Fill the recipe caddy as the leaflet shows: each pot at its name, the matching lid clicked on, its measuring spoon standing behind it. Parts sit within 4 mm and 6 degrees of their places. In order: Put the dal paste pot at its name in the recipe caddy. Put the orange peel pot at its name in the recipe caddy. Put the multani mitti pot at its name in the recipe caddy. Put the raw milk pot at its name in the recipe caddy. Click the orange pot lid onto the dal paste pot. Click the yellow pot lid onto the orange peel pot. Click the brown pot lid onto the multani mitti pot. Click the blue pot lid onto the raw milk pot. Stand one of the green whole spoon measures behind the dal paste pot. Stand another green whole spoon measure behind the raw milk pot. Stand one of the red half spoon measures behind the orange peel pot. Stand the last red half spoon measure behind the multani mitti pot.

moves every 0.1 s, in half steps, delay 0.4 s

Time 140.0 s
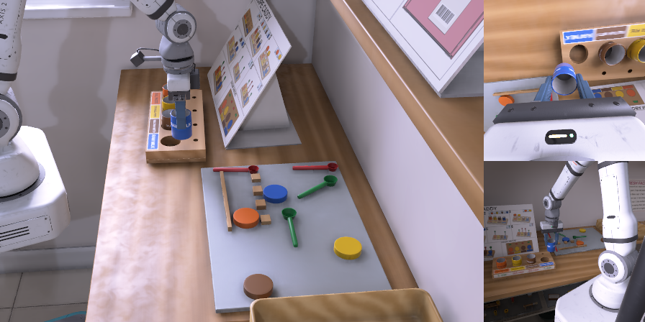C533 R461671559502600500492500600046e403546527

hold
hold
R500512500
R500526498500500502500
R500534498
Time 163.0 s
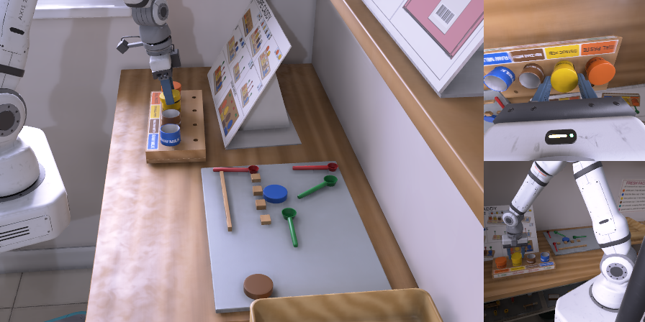C533 R453680601516599503492499600052e405553549

R500506500497500519500
R498510500499500518500
R498514500500500512500
R498516500
R498518500500500502500
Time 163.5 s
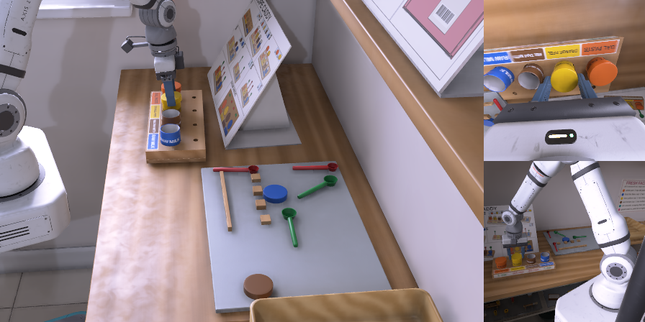C533 R454681601508600501492499600052e408555550

R498520500
hold
hold
R498504500
R500492500
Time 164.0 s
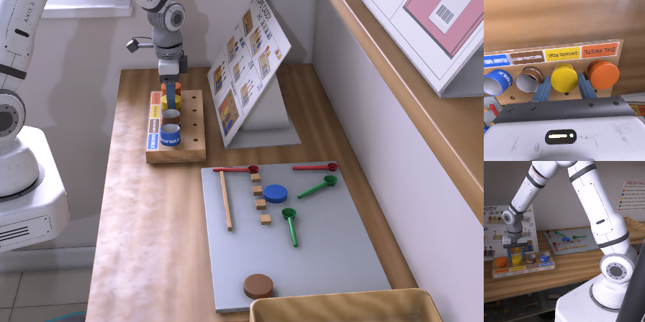C533 R453683601500600501492499600052e411557552

R500490500
hold
R500498500
hold
hold
R498504500
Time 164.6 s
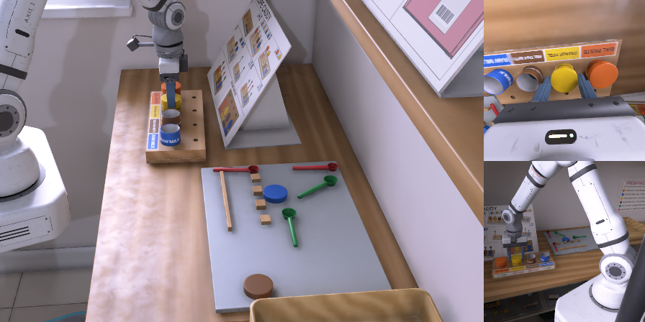C533 R453682601500600501492499600052e411556551

R498508500500500500514
hold
hold
hold
hold
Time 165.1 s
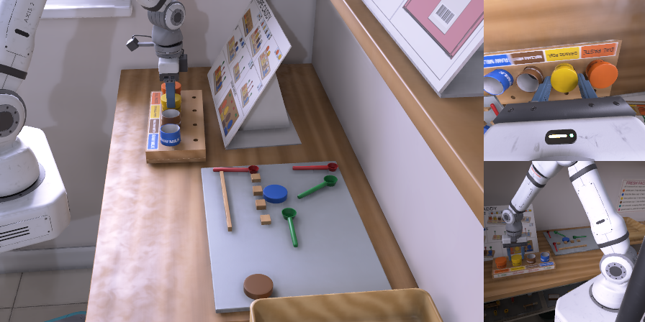C533 R453682601500600501492499600052e411556551

hold
R500496500
R502480498
R504464489
R515460459
R525466426500500500510
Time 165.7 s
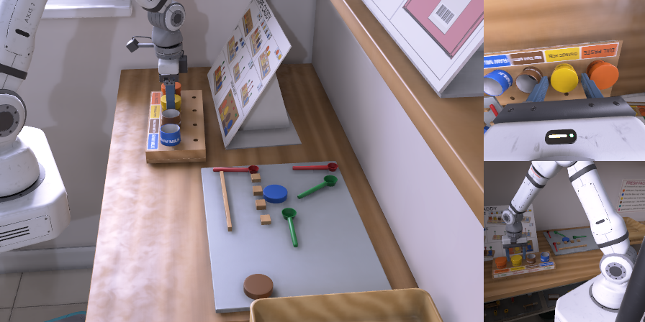C533 R453683601500600501492499600066e411557552

R531482407
R534494398
R536502396
R536502396498500500500
R536502398
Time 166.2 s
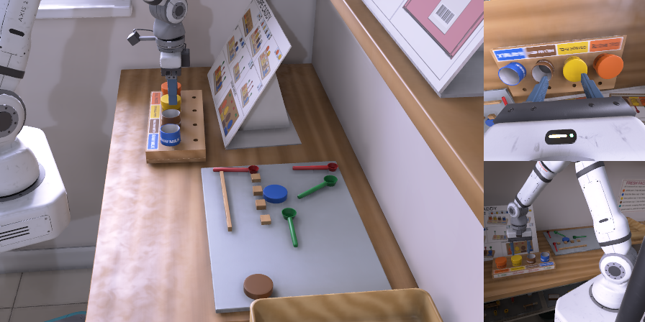C533 R456675593500600501492499600066e408552544

R536502398
R536502396
R536502396
R536502396
R536502396
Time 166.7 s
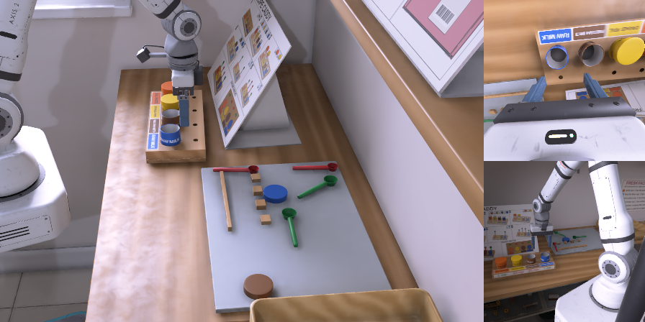C533 R466674565500600501492499600076e410549531

R536502396
R536502398
R536502398
R537502395
R537502395
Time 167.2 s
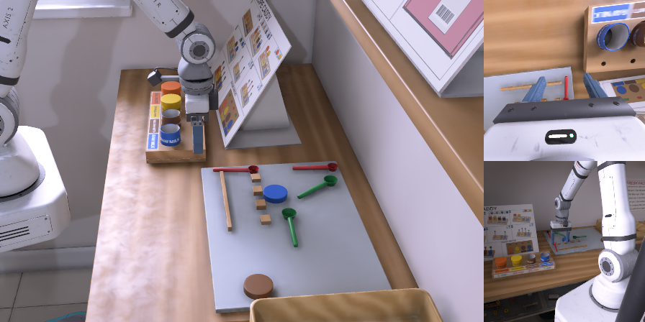C533 R475675537500600501492499600076e414549520

R537502395
R537504395
R537502395
R538502397
R536502398
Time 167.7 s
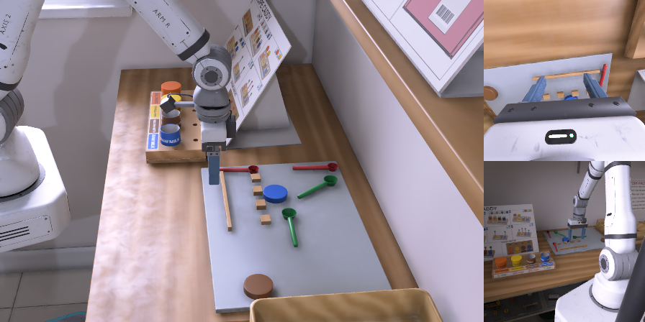C533 R485675509500600501492499600076e419551510

R537502395
R537502395
R536504396
R536506398
R532520409
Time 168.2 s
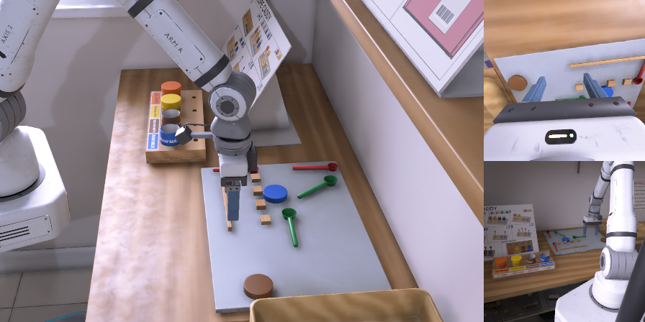C533 R495676481500600501492499600076e427556497

R527534424
R516540454
R507538482
R502522500
hold
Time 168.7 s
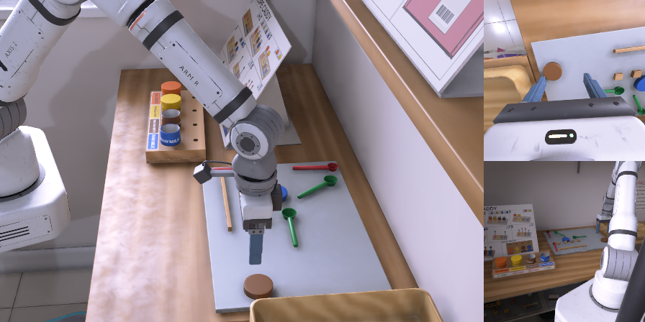C533 R504678454500600501492499600076e435565484

hold
hold
R500522500
R498542500
R498548500
